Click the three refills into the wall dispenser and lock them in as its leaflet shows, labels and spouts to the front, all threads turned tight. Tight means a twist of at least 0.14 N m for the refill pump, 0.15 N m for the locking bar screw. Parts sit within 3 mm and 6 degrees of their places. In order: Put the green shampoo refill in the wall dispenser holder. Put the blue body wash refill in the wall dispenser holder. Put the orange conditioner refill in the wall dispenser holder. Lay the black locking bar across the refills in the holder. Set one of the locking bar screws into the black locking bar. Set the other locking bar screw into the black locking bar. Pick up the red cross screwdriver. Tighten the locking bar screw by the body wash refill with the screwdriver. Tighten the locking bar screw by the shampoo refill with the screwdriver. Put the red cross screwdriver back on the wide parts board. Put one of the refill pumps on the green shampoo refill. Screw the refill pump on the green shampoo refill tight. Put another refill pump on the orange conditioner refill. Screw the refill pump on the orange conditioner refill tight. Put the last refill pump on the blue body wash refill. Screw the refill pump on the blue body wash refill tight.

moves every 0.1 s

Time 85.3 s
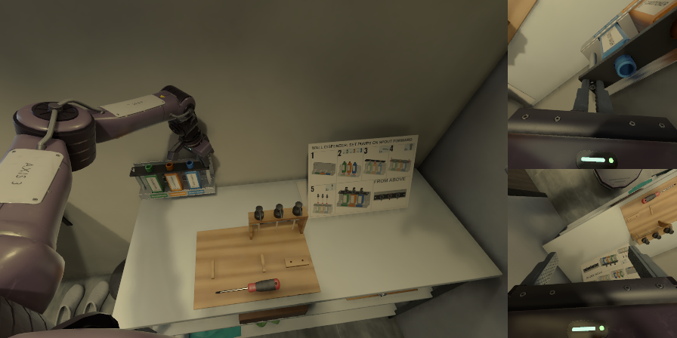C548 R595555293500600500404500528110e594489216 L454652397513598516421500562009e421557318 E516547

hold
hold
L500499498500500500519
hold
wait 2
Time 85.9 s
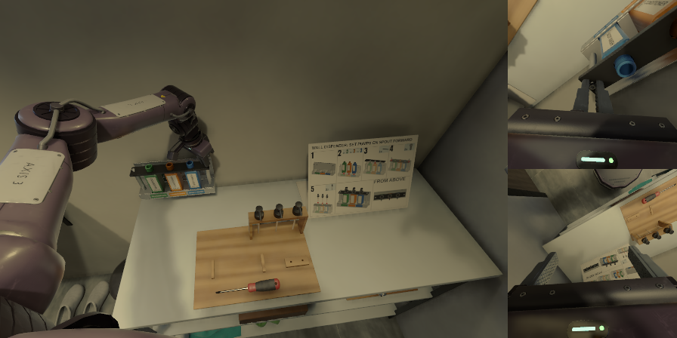C548 R595555293500600500404500528110e594489216 L454652397513598516421500562009e422557319 E516547

hold
hold
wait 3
R501500498
R503500497501500501500
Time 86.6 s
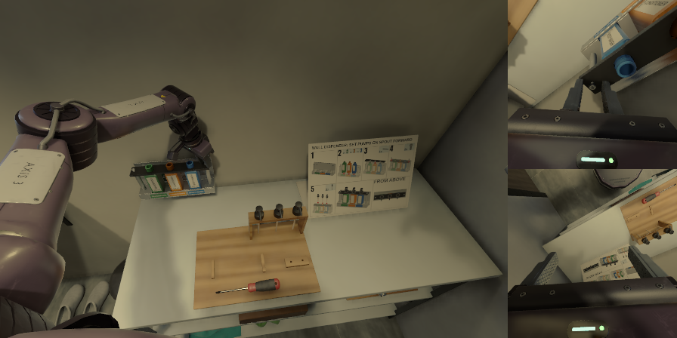C548 R595555293500600500404500528110e594489216 L454652397513598516421500562028e422557319 E516547

R505500496502499501500
R507501496503498501500
R509502495503498502500
R510503494504498502500
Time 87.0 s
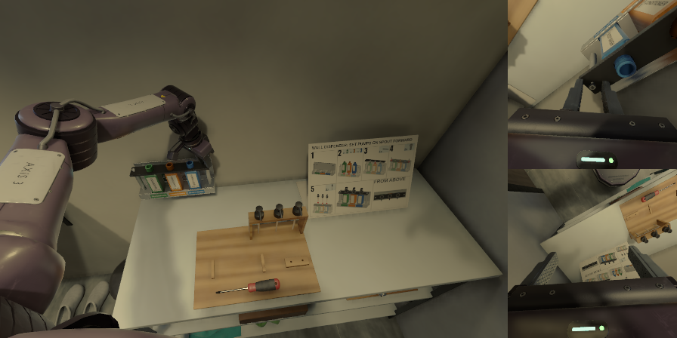C547 R598556292498600503403497526110e597491212 L454652397513598516421500562028e422557319 E516547

R511504494504498502500
R512505494505497503500
R512506494506496504500
R511508494506496504500
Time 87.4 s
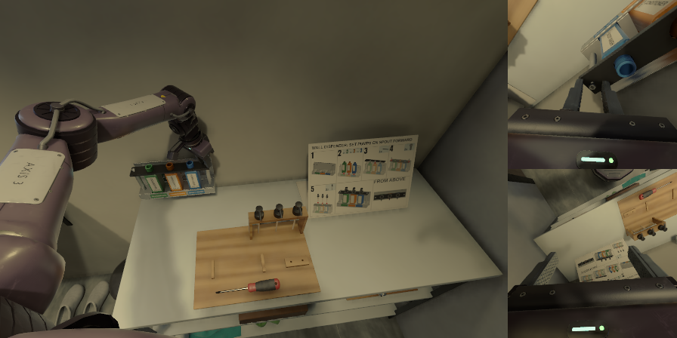C547 R603558290493599511403490521110e603497206 L454652397513598516421500562028e422557319 E516547

R510510495507495504500
R509512497508494504500 L499499498
R506514498509493504500
R503516500509492504500
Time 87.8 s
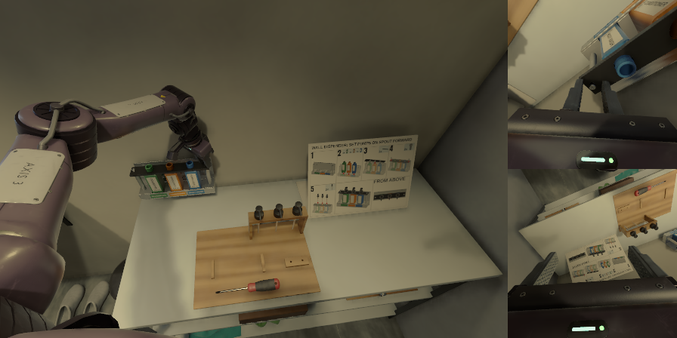C547 R607564289485596522402482510110e611507198 L454652397513598516421500562028e421557319 E516547

R499517502510491505500
R495518505511491505500
R490519508511490505500
R484522509510490507500
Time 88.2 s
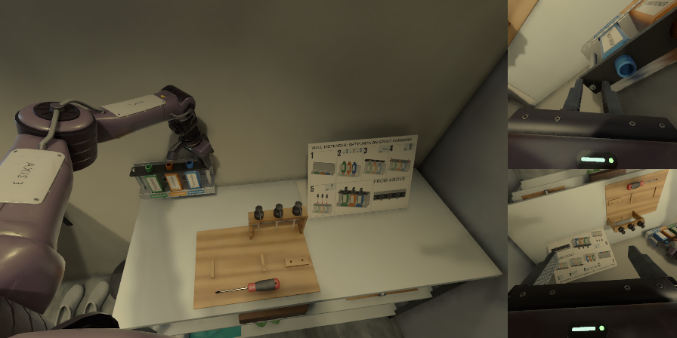C547 R605572292473590534404474492110e619524194 L454652397513598516421500562028e421557319 E516547

R476530507507491511500
R467539502501493516500e513542508
R461544495495495520500
R457543490491496522500
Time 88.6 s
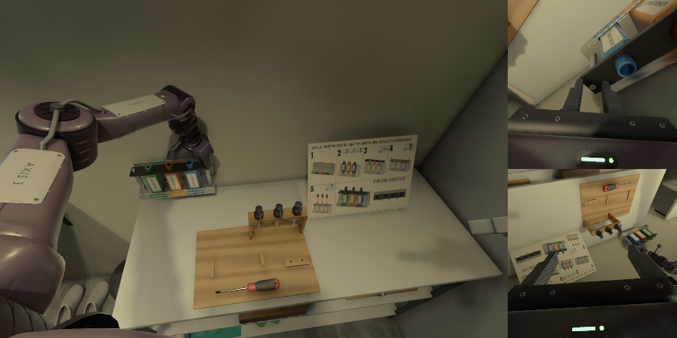C547 R592588294449580532414453482110e624542196 L454652397513598516421500562028e421557319 E516547

R452539490490495521500 L499499498
R449534495493494519500e507547523
R450526506498492515500e502545529
R450517516503490511500e500543538
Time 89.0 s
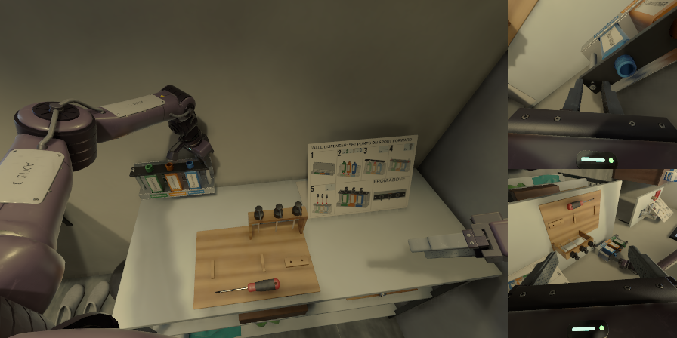C547 R571604294426564518433428480110e626559205 L454652397513598516421500562028e421557319 E516547

R448512521506488508500e496540544
R445510520506487505500e493533549
R442508517506486503500e489527551
R440506513506485501500e486520553
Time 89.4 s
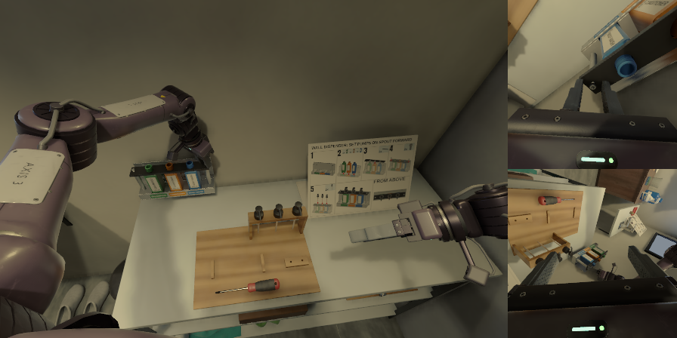C548 R547609303417556507446425461110e624574225 L454652396513598516421500562028e421557318 E516547

R440505508507484499500e483513554
R440505503507483498500e479508555
R442506499507482496500e476501555
R446508496508482494500e474495552
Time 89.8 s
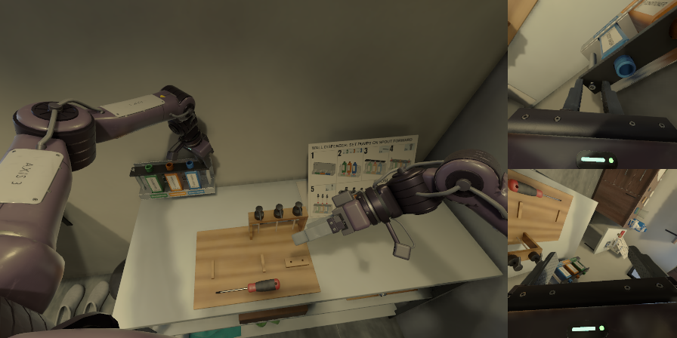C548 R520612305419559490457432441110e615577248 L454652396513598516421500562028e421557318 E516547

R451509492508482492500e471491549
R456511489509482490500e470484546
R462513488509482489500e467482543
R468515488510483488500e466478539
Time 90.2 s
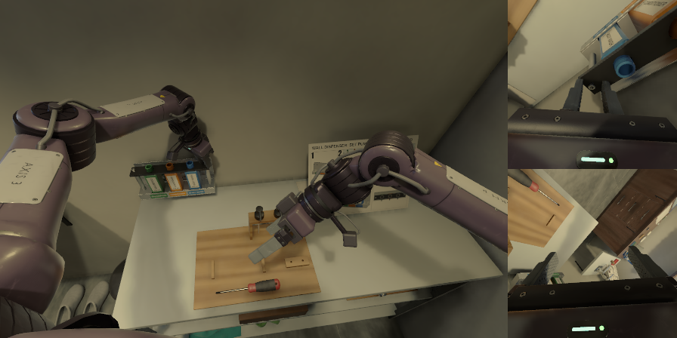C548 R500617302434571477468446422110e602572268 L454652396513598516421500562028e421557318 E516547

R475517489510484488500e467476533
R482518490510484487500e466477528
R488518491510485487500e466476525
R493518493511486487500e467476521
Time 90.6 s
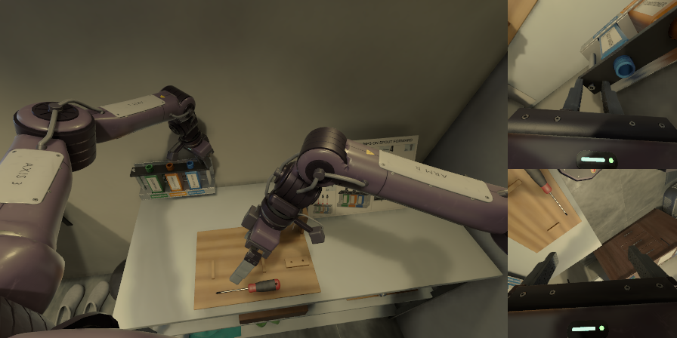C548 R491626298456586476481464409110e588561281 L454652396513598516421500562028e422557318 E516547

R497517496511487487500e468477517
R501516499510488487500e469477514
R504515501509489487500e470478512
R505513503509490488500e471480508
